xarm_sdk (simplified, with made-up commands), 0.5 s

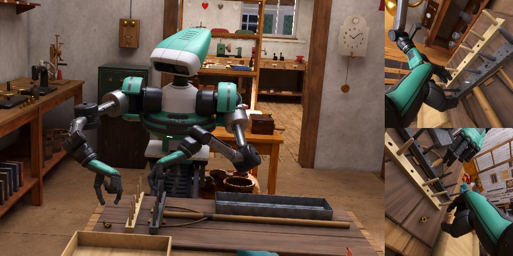R 680 -166 113, 38 13 -91, -12 99 9, 15, tips 15 26 124, 16 68 125, 6 44 74, -10 40 66, -21 39 59. L 569 -2 127, 40 -2 -92, -4 100 -4, 46, tips 15 -16 124, 24 -77 125, 6 -77 125, -10 -40 66, -22 -39 60. Base. Camera 2166 142 689, -98 -4 -21, -5 100 5
right.set_servo_cartesian([680.3, -166.0, 112.9, 174.2, 23.1, -175.2])
right.set_gripper_position(130)
right.move_thumb(15.2, 26.0, 124.0)
right.move_index(15.5, 67.8, 124.9)
right.move_middle(6.1, 43.5, 74.2)
right.move_ring(-10.0, 40.3, 65.7)
right.move_little(-21.4, 38.9, 59.4)
left.set_servo_cartesian([569.2, -1.6, 126.6, -177.5, 23.7, -176.5])
left.set_gripper_position(405)
left.move_thumb(15.1, -16.5, 124.5)
left.move_index(23.6, -77.0, 125.2)
left.move_middle(6.0, -77.4, 124.8)
left.move_ring(-10.0, -40.2, 66.1)
left.move_little(-21.5, -39.4, 59.7)
base.move(0.0, 0.0, 0.0)

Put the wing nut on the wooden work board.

right.set_servo_cartesian([677.9, -171.0, 88.0, 177.8, 23.9, -169.0])
right.set_gripper_position(179)
right.move_thumb(15.1, 23.2, 124.4)
right.move_index(14.6, 71.1, 125.3)
right.move_middle(5.9, 43.5, 74.5)
right.move_ring(-10.2, 40.4, 66.0)
right.move_little(-21.3, 38.9, 59.6)
left.set_gripper_position(406)
left.move_thumb(15.0, -16.5, 124.5)
left.move_index(23.4, -77.7, 125.1)
left.move_middle(6.0, -77.6, 124.8)
left.move_ring(-10.0, -40.3, 65.5)
left.move_little(-21.1, -39.4, 59.0)
